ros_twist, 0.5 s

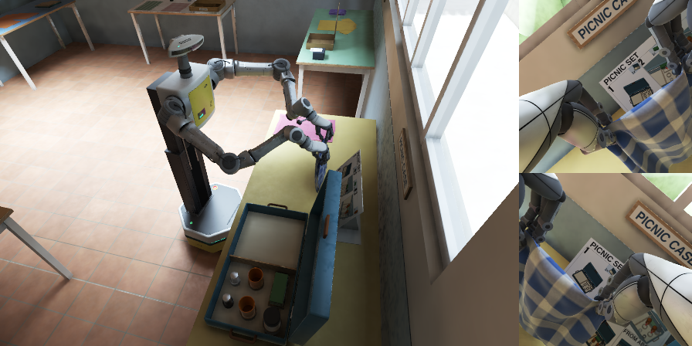R 831 -53 268, 20 6 -98, 94 29 20, 0, tips 17 41 134, 26 55 136, 2 54 135, -11 49 131. L 808 113 267, 21 0 -98, -98 2 -21, 1, tips 17 -39 134, 25 -55 136, 2 -56 136, -11 -51 131. Base. Camera 1010 -1189 1326, -30 63 -71, 92 38 -5

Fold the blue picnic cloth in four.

right_twist: {linear: {x: 0.000, y: 0.000, z: 0.000}, angular: {x: 0.00, y: 0.00, z: 0.00}}
right_gripper: {position: 0.000}
right_thumb: {thumb_x: 0.000, thumb_y: 0.000, thumb_z: 0.000}
right_index: {index_x: 0.000, index_y: 0.000, index_z: 0.000}
right_middle: {middle_x: 0.000, middle_y: 0.000, middle_z: 0.000}
right_ring: {ring_x: 0.000, ring_y: 0.000, ring_z: 0.000}
left_twist: {linear: {x: 0.000, y: 0.000, z: 0.000}, angular: {x: 0.00, y: 0.00, z: 0.00}}
left_gripper: {position: 0.000}
left_thumb: {thumb_x: 0.000, thumb_y: 0.000, thumb_z: 0.000}
left_index: {index_x: 0.000, index_y: 0.000, index_z: 0.000}
left_middle: {middle_x: 0.000, middle_y: 0.000, middle_z: 0.000}
left_ring: {ring_x: 0.000, ring_y: 0.000, ring_z: 0.000}
cmd_vel: {linear: {x: 0.000, y: 0.000}, angular: {z: 0.000}}
